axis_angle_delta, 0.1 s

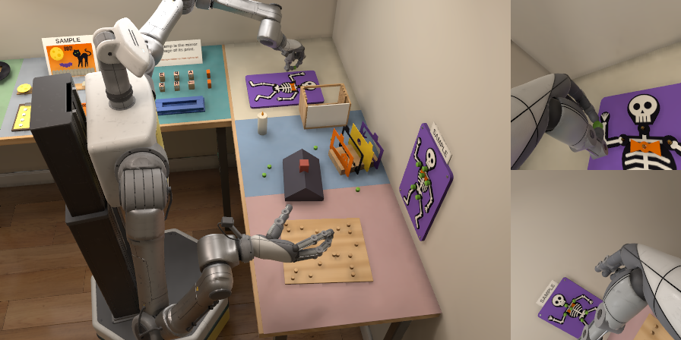R 434 -403 295, 84 54 3, 54 -84 0, 104, tips 9 -10 133, 25 112 135, 7 113 135, -11 113 131. L 692 474 63, 7 3 -100, -92 -39 -7, 2, tips 17 -37 122, 19 -63 124, 7 -47 72, -11 -45 64. Base. Camera 148 -1020 1233, 16 64 -75, 97 -25 0

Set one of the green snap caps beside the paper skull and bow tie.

right position: 0.0 0.0 0.0; rotation: 0.20 -0.79 0.58 0.1
left position: 0.5 -4.1 -1.1; rotation: 0.00 0.03 1.00 2.5; gripper: 0.0; thumb: 0.0 -0.4 -0.1; index: 0.0 0.4 -0.2; middle: 0.0 0.0 0.0; ring: 0.0 0.0 0.0
base: 0.0 0.0 0.0
